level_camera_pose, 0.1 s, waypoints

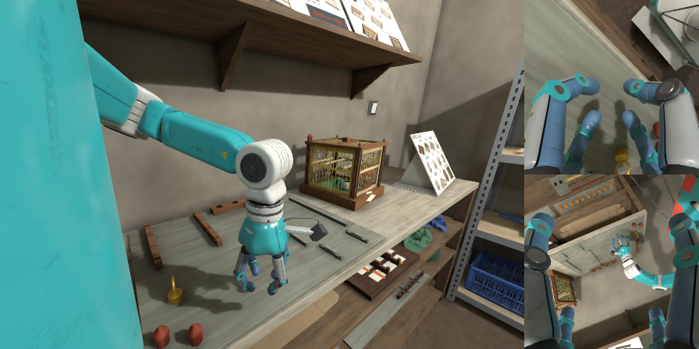R 355 -81 -92, -48 77 42, -71 -62 33, 126, tips 0 -73 123, 72 0 123, 0 72 123, -72 0 123. L 2 283 305, -1 100 1, 55 1 -83, 36, tips 0 25 123, 25 0 123, 0 -25 123, -25 0 123. Base. Head 55 16. Camera 354, 0 28 96, 100 0 0
R589480227452577542429438533126t500500500i500500500m500500500r500500500 L501571326499600501555501417036t500500500i500500500m500500500r500500500 B500500500 E500500

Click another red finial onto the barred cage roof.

R589480227453577542429438533126 L501571326499600501556501417035i499500500 B451500500 E499500
